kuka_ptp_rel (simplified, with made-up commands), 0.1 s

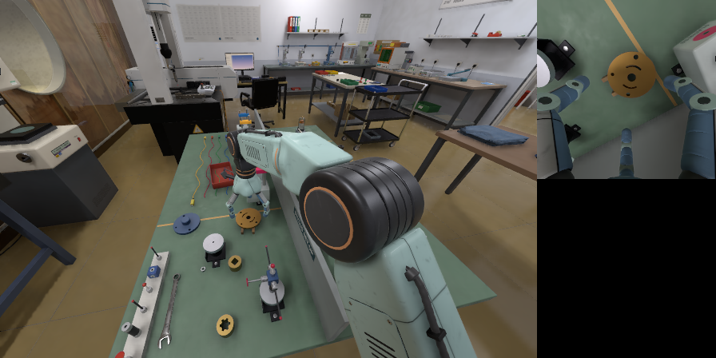R joints -27 30 68 -5 73 87, 512 262 97, -1 1 -100, 52 -85 -1, 113, tips 0 -64 146, 56 32 147, -56 32 147. Torso joints 158. Base. Camera 68 208 571, 79 -3 -62, -3 -100 0

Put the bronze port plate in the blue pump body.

PTP_REL {A1 0.05, A2 1.07, A3 -0.41, A4 -0.01, A5 -0.68, A6 0.02}
